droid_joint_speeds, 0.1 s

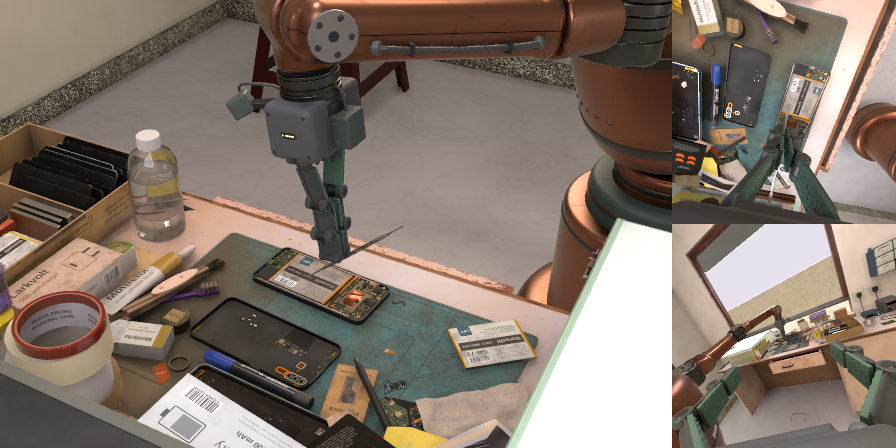R joints 47 44 8 104 -63 73 -30, 572 -129 1073, 14 99 -7, 98 -15 -15, 138. L joints 86 84 -67 43 -91 101 -52, 620 674 853, -12 8 -99, -50 -87 -1, 3. Torso joints 192. Camera 580 1456 1419, 4 -82 -57, -100 -4 -1

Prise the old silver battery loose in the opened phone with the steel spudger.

[0.00, 0.00, 0.00, 0.00, 0.00, 0.00, 0.00, 0.00, 0.24, -0.32, -0.29, -0.19, -0.47, 0.42, -0.04, 1.00, 0.000]
